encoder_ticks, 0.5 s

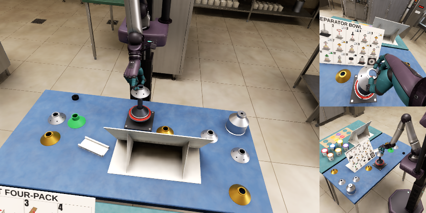R joints 5 34 14 131 13 -27 18, 483 86 232, 13 35 -93, 94 -34 0, 17, tips 17 24 107, 17 69 108, 7 44 66, -10 42 59, -21 41 53. Torso joints 887. Base. Camera 1306 211 893, -73 -2 -68, -9 99 7
2103,2434,2203,3539,2191,1739,2248,17,17,24,107,17,69,108,7,44,66,-10,42,59,-21,41,53,887,0,0,2048

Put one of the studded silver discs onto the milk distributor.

2111,2620,2197,3496,2136,1601,2254,2,16,27,106,17,66,107,7,44,66,-10,42,58,-21,41,53,887,0,0,2048
